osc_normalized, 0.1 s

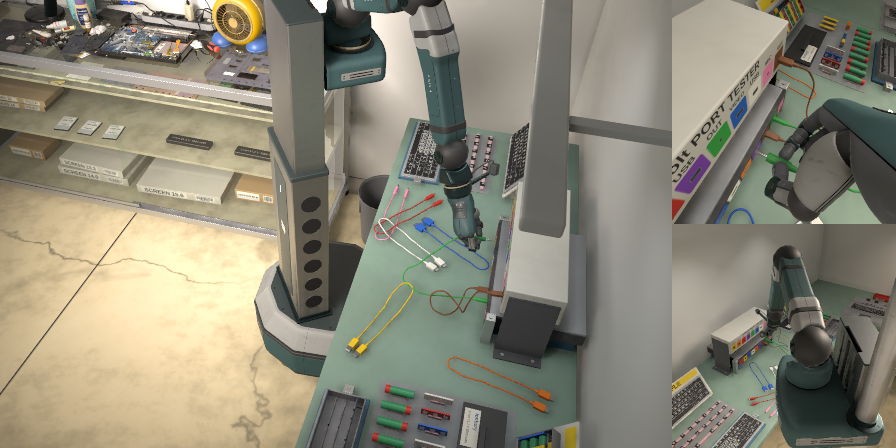R 193 -580 156, 51 -2 -86, -55 -78 -31, 0, tips 18 35 106, 19 55 108, 6 45 63. Base. Camera -495 -1496 1255, 24 68 -69, 95 -33 0

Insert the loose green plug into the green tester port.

[0.036, -0.018, -0.012, 0.022, 0.001, 0.010, 1.00, 0.000, 0.000, 0.000, 0.000, 0.000, 0.000, 0.000, 0.000, 0.000, 0.000, 0.000, 0.000]
